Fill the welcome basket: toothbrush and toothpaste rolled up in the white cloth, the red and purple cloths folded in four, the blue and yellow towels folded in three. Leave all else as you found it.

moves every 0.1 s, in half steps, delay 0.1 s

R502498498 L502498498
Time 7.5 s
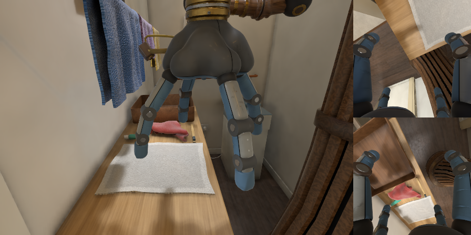C521 R519527462500600500531500405195t500390679i609500679m500609679r391500679e624459459 L512536319500600500469500595196t500610679i610500679m500390679r390500679e577490240

B499497498
B495491493
L504500501 B490482487
B485473481
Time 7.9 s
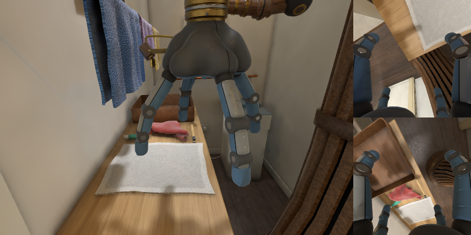C521 R522527467500600500529500404195t500390679i609500679m500609679r391500679e627459463 L512536324500600501471499596196t500610679i610500679m500390679r390500679e575490246

B481465476
B477459471
B474454467
B472451465
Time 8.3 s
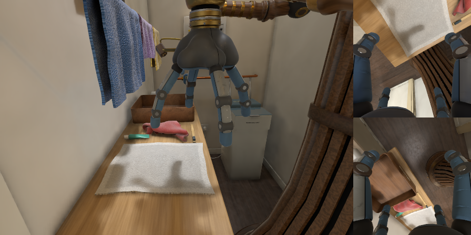C521 R539527495500600500520500402195t500390679i609500679m500609679r391500679e642459481 L516536354500600500480500598196t500610679i610500679m500390679r390500679e572491269

B471449463
B470449463
B471451463
B473453465
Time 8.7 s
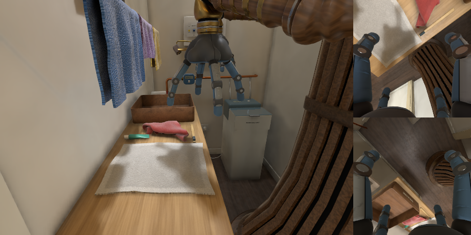C521 R564527528500600500509500400195t500390679i609500679m500609679r391500679e665459502 L525536390500600500491500600196t500610679i610500679m500390679r390500679e571490299

B476457469
B479462473
B483469478
B487477483
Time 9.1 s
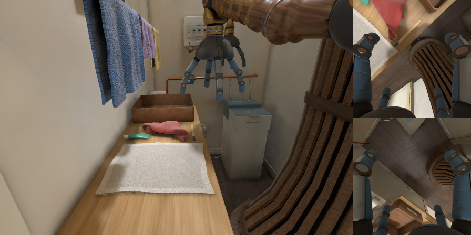C521 R586527553500600499500499400195t500390679i609500679m500609679r391500679e683459516 L535536419500600500500500600196t500610679i610500679m500390679r390500679e572490322

B492486489
hold
hold
hold
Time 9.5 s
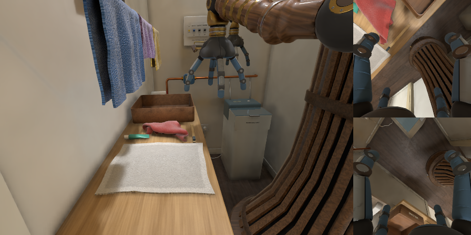C521 R590527555500600500499500400195t500390679i609500679m500609679r391500679e687459519 L537536422500600500501500600196t500610679i610500679m500390679r390500679e573490327

hold
hold
hold
hold
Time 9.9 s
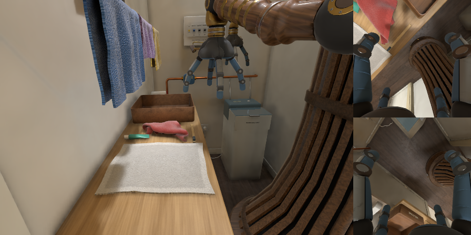C521 R589527555500600500499500400195t500390679i609500679m500609679r391500679e687459519 L536536422500600500501500600196t500610679i610500679m500390679r390500679e572490327

hold
hold
hold
hold
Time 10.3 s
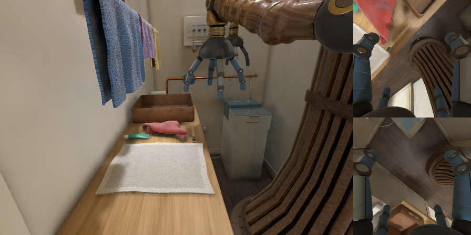C521 R589527555500600500499500400195t500390679i609500679m500609679r391500679e687459519 L536536422500600500501500600196t500610679i610500679m500390679r390500679e572490327

Li506500498r494500498
Li516500493r484500493
Li526500486r475500486
Li527500483r473500483
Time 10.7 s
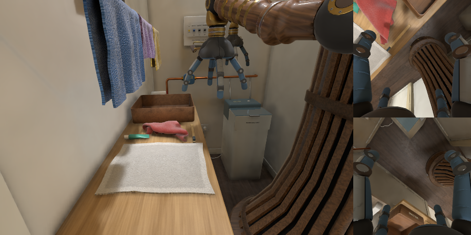C521 R589527555500600500499500400195t500390679i609500679m500609679r391500679e687459519 L537536422500600500501500600196t500610679i625500672m500390679r375500672e572490327

Li519500487r481500487
Li511500491r488500491
Li505500496
hold
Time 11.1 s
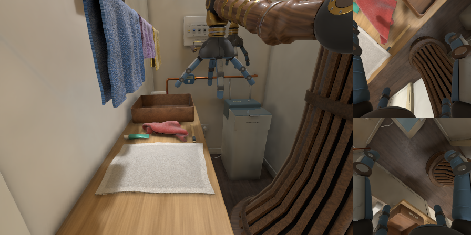C521 R589527555500600500499500400195t500390679i609500679m500609679r391500679e687459519 L536536422500600500501500600196t500610679i646500658m500390679r355500658e572490327

Rt500502500i498500500m500498500r502500500 Lt500497500m500503500
R499498494t500504501i494500502m500494502r506500502 L502498498500504500500t500495501i499500501m500507502r501500501
R498498489500502502500t500502500i498500500m500498500r502500500 L500500498500510500500t500498500i500500499m500502500r499500500
R495500487500504502500t500503501i495500501m500496501r505500501 L499500496500512500500t500499500i500500499m500502500
R493500486500504502500t500509503i486500504m500486504r514500504 L499500496500512500500t500492502i496500503m500513503r504500503
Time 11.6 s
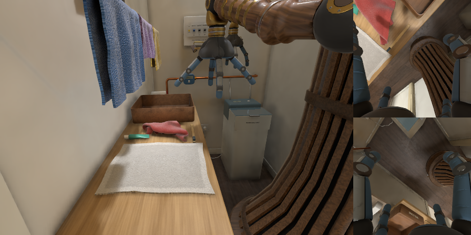C521 R588527553499600499497499400192t500394679i605500680m500605680r395500680e687460518 L536536422500600500507500600192t500606679i645500658m500395679r354500657e571490327

R493498484502504502500t500503499i499500499m500498499r501500499 L498498498500514500500t500499499i501500499m500500499r501500500
R493498484502504502500t500504500i493500501m500493501r507500501 L498500498500516500500t500498499m500501499r498500498
R491500482500504502500t500496498i507500497m500507497r493500497 L499500496502516500500t500499499m500499498
R490500480500506502500t500502499i501500498m500501498r499500498 L499500496502518500500t500496500m500502499
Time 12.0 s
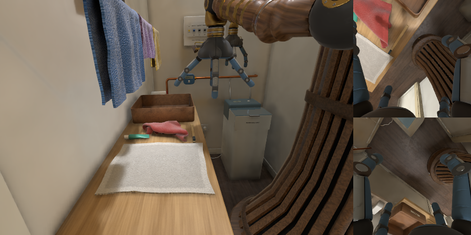C521 R586527551498600500495500400179t500399680i598500681m500598681r402500681e686462517 L535536422500600500518500598184t500602679i645500658m500399680r359500662e568488325

R488500479500506502500t500505501i494500501m500494501r506500501 L497500495500520500500t500496500i501500500m500503500e475486491
R488500479500506502500t500503499i501500499m500501499r499500499 L495500495500520500500t500496500m500504500
R486500479500506502500t500501499i501500499m500501499r499500499 L495502497500520500500m500504500
R486500477500506502500t500506501i492500501m500492501r508500501 L496502497500520500500t500495500m500504500
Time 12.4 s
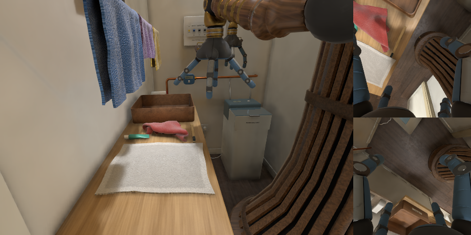C521 R583528547497600500490499401177t500402679i598500680m500598680r402500680e684465515 L534537421500600500532500595174t500597679i647500657m500403679r357500660e563485323

R487500475500506502500t500501500i500500499m500500499r500500499 L499502496500522500500t500493500m500504500
R487500475501506504500t500503499i498500499m500497499r502500499 L497500495502522500500t500496500m500504500
R485502474501506504500i499500499m500499499r501500499 L495500495502522500500t500494500m500504500e476482489
R485502474499508504500t500502501i496500501m500496501r504500501 L495502495500522500500t500497500m500506500
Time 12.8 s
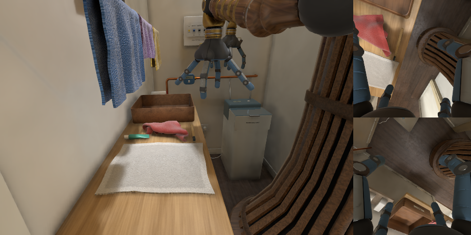C521 R579528542494600500485500401170t500405679i596500679m500595679r404500679e683468512 L533537421500600500548500588164t500591679i646500657m500408679r357500660e559482321

R483500474499508504500t500513502i479500502m500480502r521500502 L495504495500524500500t500493500m500504500
R483500474500506502500t500503500i497500499m500497499r503500499 L495504497500524500500t500493500m500506500
R483502472500506502500t500501499i500500499m500500499r500500499 L495502495500524500500
R483502472499508504500t500498498i504500498m500504498r496500498 L497502495500524500500t500494500m500507500
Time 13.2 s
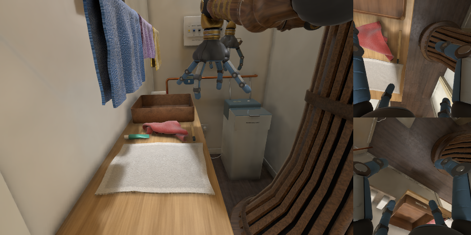C521 R574529536492600500479499402156t500411679i587500680m500587680r413500680e680471510 L531538420500600500565500576148t500582679i646500657m500415679r357500660e555479320

R483500474499508504500t500502499 L495502495502524500500
R481500472499508504500t500504500i492500500m500492500r508500500 L495502495502522500500t500499500m500505500e477482491
R481500472499508504500i498500500m500498500r502500500 L495502495500522500500t500496500m500505500
R481502472499508504500t500506501i493500501m500493501r507500501 L495504497500522500500t500494500m500505500
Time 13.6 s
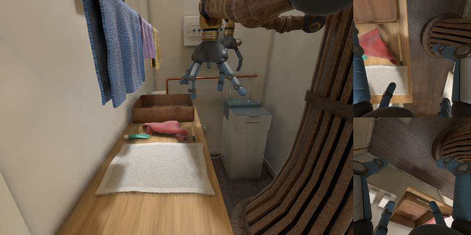C521 R570529531489599500473498404150t500414679i584500679m500584679r416500679e678475507 L530539420499600500577500564139t500578679i646500657m500420679r357500660e550475318

R481502474499508504500t500501500i499500500m500499500r501500500 L495504495500522500500t500494500m500505500
R481502474499508504500t500501500i495500500m500495500r505500500 L495504495500522500500t500498500m500505500
R481502472499506504500t500509500i484500499m500484499r516500499 L495504497500522500500t500497500m500505500
R483500474500508502500t500504500i498500500m500498500r502500500 L495504495500520500500t500497500m500505500
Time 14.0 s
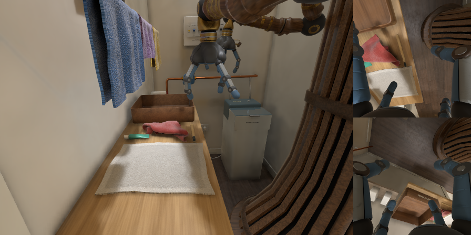C521 R564530524486599501467496406138t500419679i576500679m500576679r424500679e675478504 L528541419499600500588501548126t500572679i646500657m500427679r357500660e547472317

R483500474498508502500t500504500i497500500m500497500r503500500 L495502495500520498500t500496500m500505500
R481502474497506504500i505500500m500505500r495500500 L497504495502520498500t500495500m500505500e483482494
R482502476499506504500 L495504495502518500500t500495500m500505500
R483502474499508504500t500501500i500500499m500501500r500500499 L495504495500516500500t500495500m500505500
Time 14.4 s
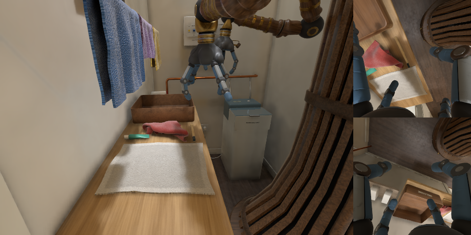C521 R560531519485599500462494408134t500423679i576500679m500576679r424500679e672480502 L526542419500600500594500534114t500566679i646500657m500432679r357500660e543469316

R482500476499508504500t500501500i496500500m500496500r504500500 L495504495500516500500t500495500m500505500
R484500478499506504500t500506500i489500500m500488500r511500500 L495504495500514500500t500495500m500505500
R484502476499506504500t500505500i498500500m500497500r502500500 L495506495500514500500t500494500m500505500
R482502476499508504500t500507499i491500499m500492499r509500499 L497508495500514500500t500494500m500505500
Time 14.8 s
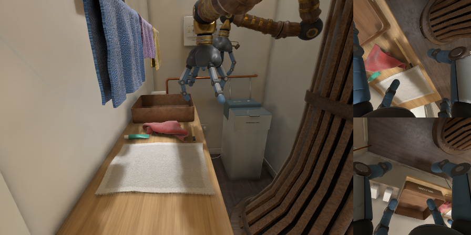C521 R555532515482598500457492410122t500427679i569500679m500569679r431500679e670483499 L525543418500600500597500523102t500560679i646500657m500438679r357500660e541467316

R480502476498508502500t500514498i481500497m500482497r519500497 L497510495500512500500t500494500m500505500
R480502476498506502500t500503500i498500500m500498500r502500500 L495512495502512500500t500494500m500505500
R480504476499506504500t500500501 L495516495502514500500m500505500
R478504475499508504500t500499501i506500502m500506502r494500502 L495516495500514500500t500495500m500505500
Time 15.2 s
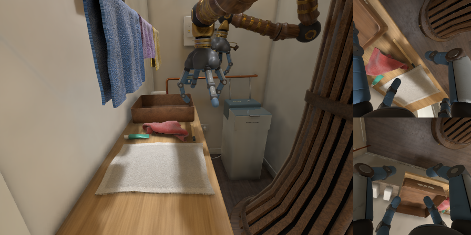C521 R551532510481598500452491413106t500435678i561500678m500561678r439500678e666485497 L524546418500600500599500514090t500553679i646500657m500443679r357500660e540466315

R478502475499508504500m500501500 L495518495500514502500t500496500m500506500
R478502475497508504500t500502500i497500500m500497500r503500500 L493520494500514502500t500494500m500505500e490490500
R477504475497508504500t500502500i496500500m500496500r504500500 L495522493500512500500m500505500e492490500
R477504475499508504500t500509499i487500498m500487498r513500498 L495522495500512500500t500495496m500505500
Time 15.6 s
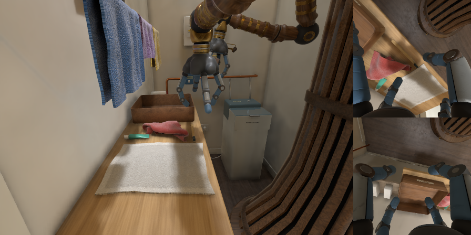C521 R546534505478598500447488416109t500435679i563500679m500564679r437500679e662488495 L522550417500600500600500503078t500547679i646500657m500449679r357500660e539464315

R477504473499508506500t500505500i496500500m500496500r504500500 L493522494500512500500m500505498
R479504473497508505500t500507499i491500499m500491499r509500499 L493524494502512500500t500496493m500505496
R478504475497508504500t500513497i482500496m500482496r518500496 L495524493502512500500t500497495m500504496
R478504477499508504500t500504501i498500501m500498501r502500501 L495524493500512500500t500496494m500505493
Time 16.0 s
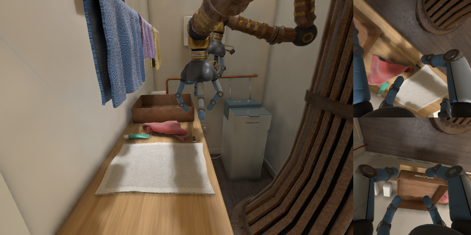C521 R540535500475597500442485420091t500444678i554500678m500554678r446500678e659490492 L520556416500600500600500493066t500541673i646500657m500456676r357500660e538464316

R478502477499508504500t500502500i498500500m500498500r502500500 L493524494500512500500t500496495m500505493
R480502478497508504500t500498501i505500502m500505502r495500502 L493524494500510500500t500495494m500505493
R480504478497508504500t500501501i502500501m500502501r498500501 L495524495500510500500m500505493
R480504480497506504500t500501501i499500501m500500501r501500501 L497524495502510502500t500498497m500505494e495496503
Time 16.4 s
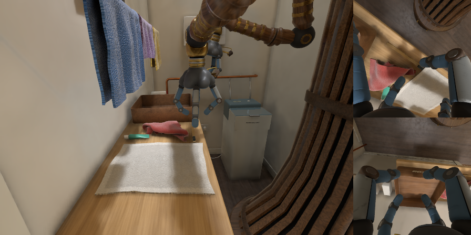C521 R534536495472596500437482424082t500448678i550500678m500550678r450500678e655492490 L518562415500600500599499484052t500535665i646500657m500464666r357500660e538464317

R484502480497506504500t500501500i497500500m500497500r503500500 L497522495502508502500m500505496
R486502481500506502500t500508498i487500497m500487497r513500497 L497520495500508500500t500499499m500505499
R485502483500504502500t500505500i497500500m500497500r503500500 L499518496500508500500t500498499m500505500
R485502485497504504500t500506499i492500498m500492498r508500498 L496516497500506500500t500494499m500505500
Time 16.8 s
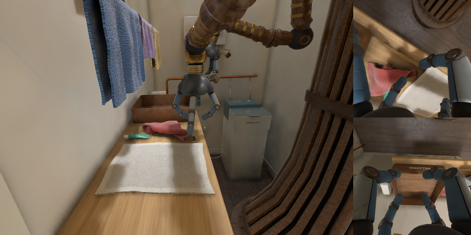C521 R530537491471596501435481427071t500453678i543500677m500543677r457500677e652493488 L517567414500600500598500478046t500534664i646500657m500469663r357500660e537464318

R488502487499504504500t500499501i501500502m500502502r499500502 L496516497500506500500t500496500m500505500
R490502488500504502500t500503500i498500501m500498501r502500501 L499514496t500495500m500505500
R492500490t500503501 L501510496500504500500t500494500m500505500
R495500493500502502500t500504500 L500508498t500494500
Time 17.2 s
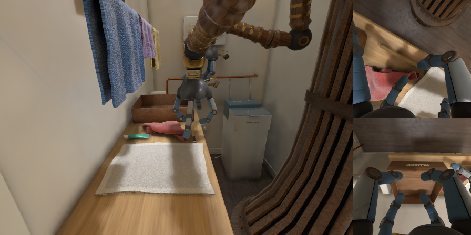C521 R526538489469595500433479429065t500457678i541500679m500542679r459500679e650494487 L516571414500600500596500474032t500527663i646500657m500476663r357500660e537464319

R499500496t500504499i492500498m500493498r508500498 Lt500497498i499500501m500505497r498500498
R500498498500502500500t500508497i486500495m500486495r514500495 Lt500495496i495500504m500509494r502500502
Rt500500501i501500501m500501501r499500501 Lt500499500i500500499m500499500r496500496
R502498498 Li502500498r496500496
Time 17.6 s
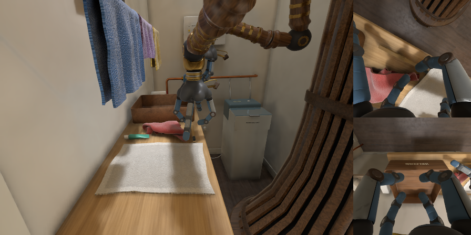C521 R526538488469595501432478430050t500463677i532500676m500533676r468500676e649494487 L516571414500600500596500473020t500522660i643500660m500482659r358500661e538464319

Rt500496502 Li503500497
Lr495500496
Rm500501500 Lr497500497
R505498497i501500500r499500500 L502498498r497500497
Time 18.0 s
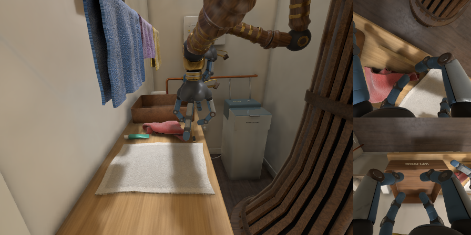C521 R526538488469595501432478430062t500459679i540500679m500540679r460500679e650494487 L516571414500600500596500473026t500522663i645500657m500477662r355500659e538464319

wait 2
R502498498
L502498498
L502504498
L502512498
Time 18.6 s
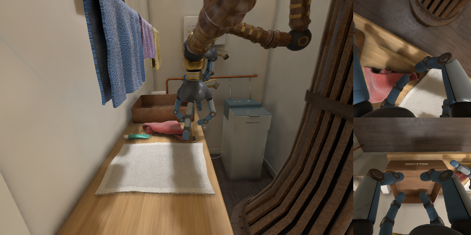C521 R526538488469595501432478430062t500459679i541500679m500541679r459500679e650494487 L516572414500600500596500473026t500522663i646500657m500477662r354500657e538464319

L500518498
L500524498
L500528498e503506507
L500528498e502506509
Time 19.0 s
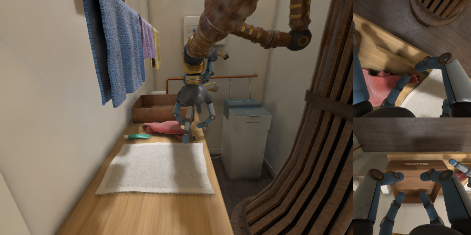C521 R526538488469595501432478430062t500459679i541500679m500541679r459500679e650494487 L516576414500600500596500473026t500522663i646500657m500477662r354500657e539466321

L500524498m500501500e505506507
L500522498e505506505
L500516498502500502500
L500512498
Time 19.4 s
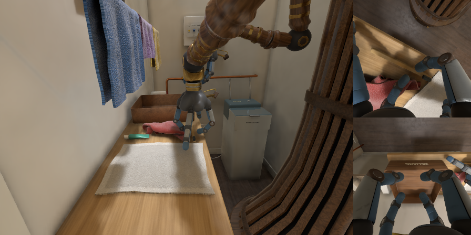C521 R526538488469595501432478430062t500459679i541500679m500541679r459500679e650494487 L516582413500600500596500473025t500522663i646500657m500478662r354500657e540468322

L502510498
L504508499
L502506498
L502504498
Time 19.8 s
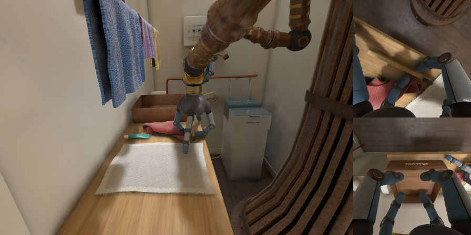C521 R526538488469595501432478430062t500459679i541500679m500541679r459500679e650494487 L515584413499600500596501473025t500522663i646500657m500478662r354500657e540468323

L502502498m500500501
L502502498
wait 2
Lt500495500m500505500
hold
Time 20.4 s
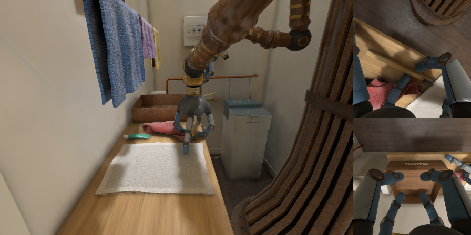C521 R526538488469595501432478430062t500459679i541500679m500541679r459500679e650494487 L516585413499600500596501473023t500521663i646500657m500479663r354500657e541469323

Lt500495500m500505500
L502500498t500496500m500505500
Lt500496500m500505500
Lt500496500m500505500
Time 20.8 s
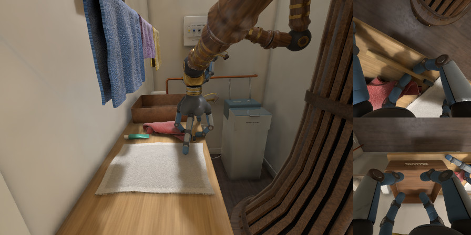C521 R526538488469595501432478430062t500459679i541500679m500541679r459500679e650494487 L516585413499600500596501473012t500516662i646500657m500484663r354500657e541469323

Lt500499500i500500501m500502499r501500501
Lt500497498i497500503m500505497r505500505
Lt500496497i492500506m500506496r507500506
Li492500506r508500506
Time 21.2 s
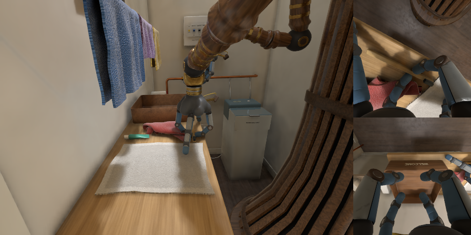C521 R526538488469595501432478430062t500459679i541500679m500541679r459500679e650494487 L516585413499600500596501473009t500514663i642500660m500486663r356500660e541469323

Li492500506r508500506
Li492500506r508500506
hold
L502498498i492500505r508500506
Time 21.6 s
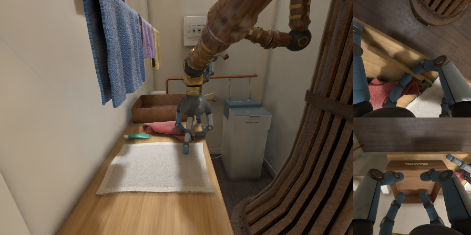C521 R526538488469595501432478430062t500459679i541500679m500541679r459500679e650494487 L516585413499600500596501473008t500514663i637500665m501486663r359500662e540469323

L502494498i492500505
L502490498i492500505r508500506
L502484500i493500504r508500506
L502478500i494500504r508500505
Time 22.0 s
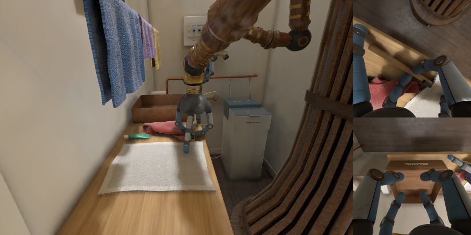C521 R526538488469595501432478430062t500459679i541500679m500541679r459500679e650494487 L516582413499600500596501473008t500514663i628500670m501486663r367500668e540468322

L500476498i495500503r508500505
L499476494i495500503r507500504
L498474491i496500503r507500504e490484488
L495474483500498500500
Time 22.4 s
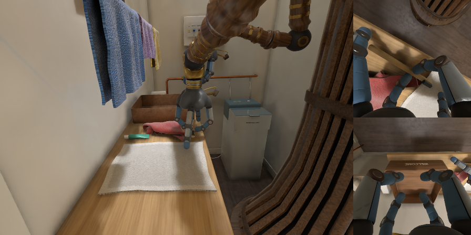C521 R526538488469595501432478430062t500459679i541500679m500541679r459500679e650494487 L515577413499600500596501473008t500514663i623500674m501486663r376500673e539466319

L495474474
L492476468500496498500
L491480464
L490490459500496500500
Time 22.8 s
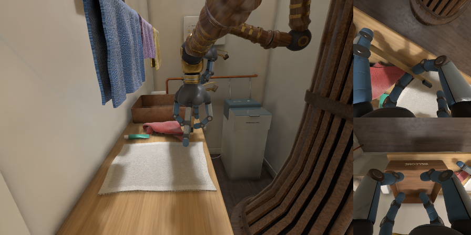C521 R526538488469595501432478430062t500459679i541500679m500541679r459500679e650494487 L513572405500600501597500476008t500514663i621500675m501486663r378500674e539463312

L490498457500496500500e502490472
L487502453500496500500
L485502444498496500500
L484504438498496500500
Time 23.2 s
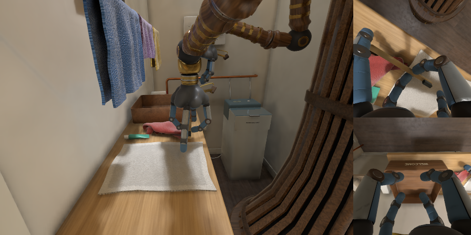C521 R526538488469595501432478430062t500459679i541500679m500541679r459500679e650494487 L510572395500600500598500479008t500514663i621500675m501486663r378500674e541461304

L483506433500494500500e513486458
L481508431500494500500
L480508429500496500500
L482508429500496500500
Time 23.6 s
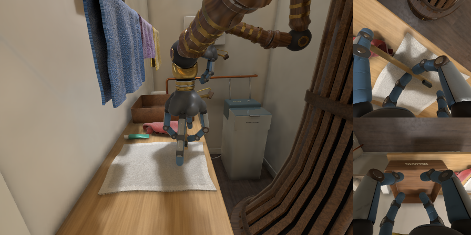C521 R526538488469595501432478430062t500459679i541500679m500541679r459500679e650494487 L505574380500600501598500482008t500514663i621500675m501486663r378500674e544459295

L483510431500496500500e513486466
L484510438500496500500
L485506444498496500500
L487506453498496500500
